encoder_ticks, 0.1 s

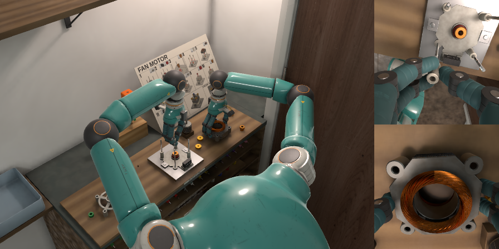R joints 100 78 -64 95 95 -92 -60, 544 -311 47, 0 0 -100, -18 98 0, 85, tips 0 -52 145, 12 51 147, -12 51 147. L joints 138 33 -81 81 -67 95 10, 467 -60 168, -2 5 -100, 35 -93 -5, 0, tips 0 10 145, 12 -6 146, -12 -9 146. Torso joints 369. Base. Camera -371 440 1046, 64 -42 -64, -56 -83 -1
3187,2941,1315,3130,3125,1003,1370,85,0,-52,145,12,51,147,-12,51,147,3622,2418,1131,2973,1283,3132,2160,0,0,10,145,12,-6,146,-12,-9,146,369,0,0,2048

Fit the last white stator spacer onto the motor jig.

3187,2940,1315,3129,3124,1003,1369,70,0,-10,138,12,17,143,-12,17,143,3616,2409,1125,2965,1282,3136,2158,0,0,2,141,12,-1,144,-12,0,143,369,0,0,2048
